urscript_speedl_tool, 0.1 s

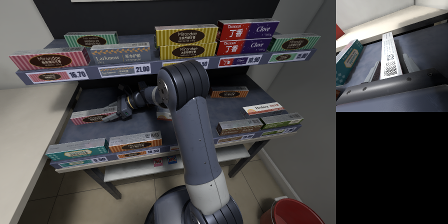R -291 469 444, -92 34 -21, -22 0 97, 63. Base. Head -10 46. Camera 493, 0 72 70, 100 0 0

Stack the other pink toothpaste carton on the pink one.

speedl(in_tool([0.000, 0.000, 0.000, 0.00, 0.00, 0.00]), a=5)
rq_move(201)
set_base([0.000, 0.000, 0.00])
set_head([0.00, 0.00])
